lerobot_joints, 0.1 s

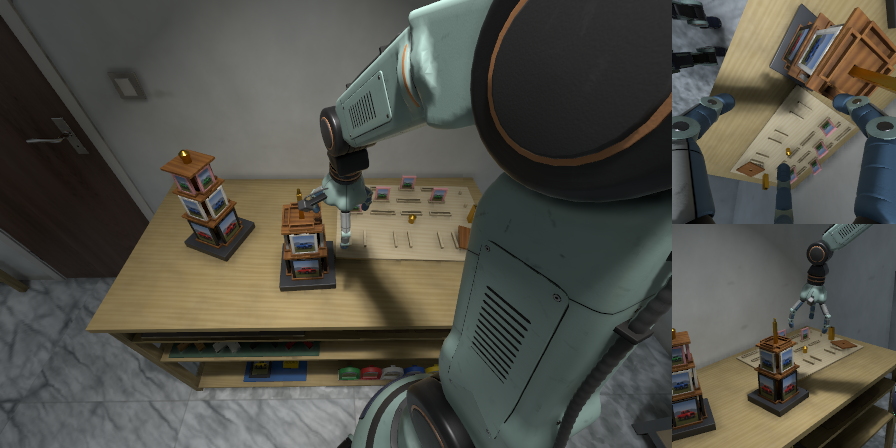R joints 12 2 121 -2 43 19, 397 -95 299, 16 -7 -99, 86 -49 17, 116, tips 0 -66 147, 56 33 147, -58 33 147. Torso joints 312. Base. Head -34 47. Camera 34 165 764, 56 -38 -73, -56 -83 0
{"j1.pos": 12.2, "j2.pos": 1.7, "j3.pos": 121.2, "j4.pos": -1.7, "j5.pos": 42.6, "j6.pos": 18.7, "grip.pos": 81, "thumb_x.pos": 0.0, "thumb_y.pos": -65.6, "thumb_z.pos": 146.5, "index_x.pos": 56.5, "index_y.pos": 32.8, "index_z.pos": 146.6, "middle_x.pos": -57.8, "middle_y.pos": 33.0, "middle_z.pos": 146.7, "t1.pos": 312.2, "forward.pos": 0.0, "left.pos": 0.0, "turn_left.pos": 0.0, "pan.pos": -34.0, "tilt.pos": 47.3}

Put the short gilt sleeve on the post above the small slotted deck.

{"j1.pos": 21.6, "j2.pos": 2.4, "j3.pos": 123.3, "j4.pos": -0.4, "j5.pos": 40.6, "j6.pos": 12.4, "grip.pos": 71, "thumb_x.pos": 0.0, "thumb_y.pos": -59.6, "thumb_z.pos": 146.5, "index_x.pos": 46.5, "index_y.pos": 26.8, "index_z.pos": 146.6, "middle_x.pos": -47.7, "middle_y.pos": 27.0, "middle_z.pos": 146.7, "t1.pos": 312.2, "forward.pos": 0.0, "left.pos": -0.1, "turn_left.pos": 0.0, "pan.pos": -33.9, "tilt.pos": 47.3}
